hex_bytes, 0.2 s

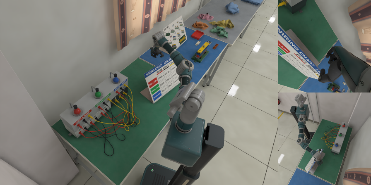R 215 950 1216, 58 81 -7, -66 51 54, 27, tips 16 17 107, 16 76 108, 7 44 74, -10 40 66, -21 39 60. Base. Camera 1249, 4 76 65, 100 -5 0

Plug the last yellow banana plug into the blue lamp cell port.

80D7EA7F6800800800B698008008008008008008008008008008008008008008007F180680D
